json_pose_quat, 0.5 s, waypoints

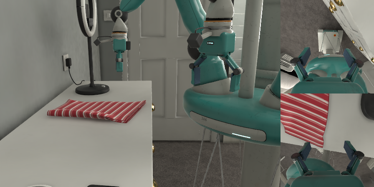R 274 -460 932, 10 7 -99, -58 -80 -12, 96. L 393 71 972, 0 0 -100, 0 -100 0, 96. Camera 951 409 1127, -65 -71 -26, -73 68 -1
{"right": {"position": [0.274, -0.460, 0.932], "rotation": [0.049, -0.949, 0.310, -0.039], "gripper": 0.096}, "left": {"position": [0.393, 0.071, 0.972], "rotation": [0.001, 1.000, 0.000, 0.000], "gripper": 0.096}}

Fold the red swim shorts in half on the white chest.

{"right": {"position": [0.302, -0.496, 0.935], "rotation": [0.013, -0.986, 0.138, -0.096]}, "left": {"position": [0.394, 0.071, 0.972]}}
